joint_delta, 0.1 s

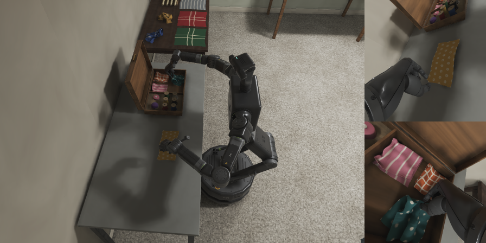R joints 54 57 -41 58 67 -70 -5, 528 -540 849, -26 2 -97, 96 -6 -26, 0, tips 16 37 125, 17 50 125, 6 45 63, -10 43 56, -22 42 51. L joints 62 68 -61 108 88 -58 -13, 459 269 931, 0 0 -100, -67 74 0, 5, tips 15 -32 124, 16 -61 125, 7 -44 74, -9 -41 66, -21 -39 60. Torso joints 290. Base. Camera 281 1130 2336, 6 -62 -78, -100 -8 -2

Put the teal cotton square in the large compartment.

R512476496461490510484500t503529487i506470483m500499501r500500500l500500500 L500500500501500500501501t500500500i500500500m500500500r500500500l500500500 B500500500
